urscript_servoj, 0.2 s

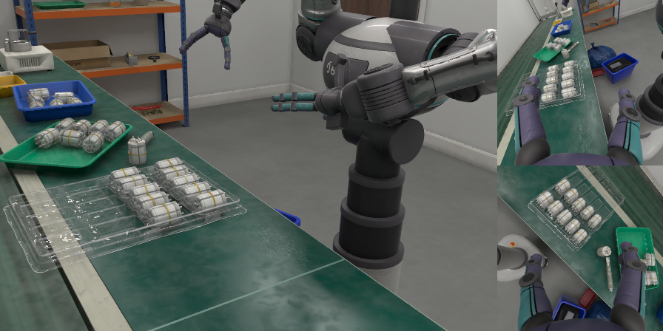R joints 158 -19 -61 139 -104 72 114, 257 -266 242, 56 27 -78, 72 -63 30, 83, tips 0 -50 96, 8 49 97, -8 49 97. L joints 142 61 28 127 8 -34 -31, 270 85 221, 3 -93 -37, -94 10 -32, 83, tips 0 50 96, 8 -49 97, -8 -49 97. Torso joints 250. Camera 758 701 451, -49 -78 -38, -85 53 1
servoj([2.7520, -0.3356, -1.0607, 2.4187, -1.8206, 1.2516, 1.9956]) # right
rq_move(0) # right
set_thumb([0.000, -0.050, 0.096]) # right
set_index([0.008, 0.049, 0.097]) # right
set_middle([-0.008, 0.049, 0.097]) # right
servoj([2.4822, 1.0594, 0.4925, 2.2195, 0.1318, -0.5984, -0.5491]) # left
rq_move(0) # left
set_thumb([0.000, 0.050, 0.096]) # left
set_index([0.008, -0.049, 0.097]) # left
set_middle([-0.008, -0.049, 0.097]) # left
set_torso([0.250])

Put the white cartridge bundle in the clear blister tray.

servoj([2.6972, -0.2490, -1.0358, 2.3984, -1.6874, 1.2059, 1.9646]) # right
servoj([2.5160, 1.0204, 0.4476, 2.2067, 0.1144, -0.5585, -0.5054]) # left
